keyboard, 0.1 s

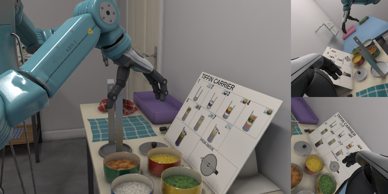R -19 187 622, 0 100 0, 82 0 57, 96, tips 16 -24 116, 21 118 117, 4 119 118. L -140 167 1135, 16 97 -20, -61 26 75, 60, tips 15 -9 125, 21 -84 125, 4 -84 125. Base. Camera 1232, 0 27 96, 100 -2 0

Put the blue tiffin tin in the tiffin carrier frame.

R> f9 s1 L> d1 f9 w1
